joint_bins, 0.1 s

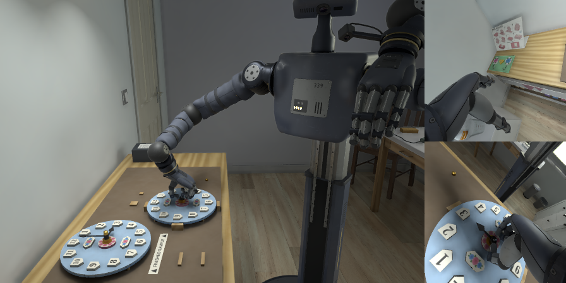R joints 25 59 -43 95 83 -97 -118, 364 -363 56, 8 -15 -99, -81 57 -15, 11, tips 18 29 106, 17 65 108, 6 44 74, -10 41 64, -22 39 56. L joints 89 64 -55 122 76 -98 52, 476 268 456, 0 0 -100, -100 0 0, 96, tips 15 12 123, 21 -106 124, 4 -106 125, -13 -107 122, -28 -104 102. Torso joints 807. Base. Camera 1042 403 607, -71 -64 -30, -66 75 -2

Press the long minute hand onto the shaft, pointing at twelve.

128 130 130 131 131 127 132 28 128 128 128 128 128 128 128 128 128 128 128 128 128 128 128 128 128 128 128 128 128 128 255 128 128 128 128 128 128 128 128 128 128 128 128 128 128 128 128 128 128 128
